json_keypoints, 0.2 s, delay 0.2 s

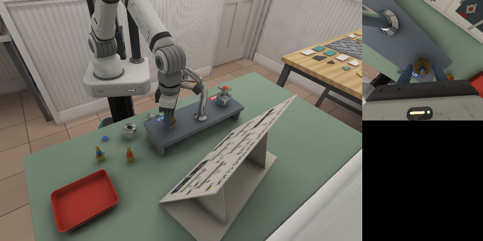R 577 268 931, 1 -1 -100, 96 -29 1, 53. Camera 1096 201 1414, -72 15 -68, 16 99 5
{"arm": {"points": [576.5, 269.1, 1051.3, 542.3, 279.1, 931.0, 612.2, 257.5, 931.6]}}

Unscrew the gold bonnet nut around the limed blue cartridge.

{"arm": {"points": [576.5, 269.2, 1051.9, 561.5, 273.4, 931.8, 593.2, 263.6, 932.0]}}
